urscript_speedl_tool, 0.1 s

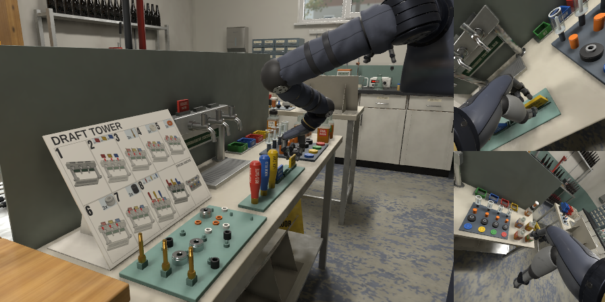R 632 7 1471, 0 100 0, -65 0 76, 96, tips 15 -12 123, 21 106 124, 4 106 125, -13 107 122, -28 104 102. L 244 357 1236, -1 100 0, 88 1 -47, 9, tips 15 -29 124, 15 -64 126, 6 -43 75, -10 -40 66, -21 -39 60. Base. Camera 1233, 0 26 97, 100 0 0

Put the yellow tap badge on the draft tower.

speedl(in_tool([0.000, 0.000, 0.000, 0.00, 0.00, 0.00]), a=5) # right
rq_move(0) # right
set_thumb([0.000, 0.000, 0.000]) # right
set_index([0.000, 0.000, 0.000]) # right
set_middle([0.000, 0.000, 0.000]) # right
set_ring([0.000, 0.000, 0.000]) # right
set_little([0.000, 0.000, 0.000]) # right
speedl(in_tool([0.000, 0.000, 0.000, 0.00, 0.00, 0.00]), a=5) # left
rq_move(250) # left
set_thumb([0.000, 0.000, 0.000]) # left
set_index([0.000, 0.000, 0.000]) # left
set_middle([0.000, 0.000, 0.000]) # left
set_ring([0.000, 0.000, 0.000]) # left
set_little([0.000, 0.000, 0.000]) # left
set_base([0.000, 0.000, 0.00])
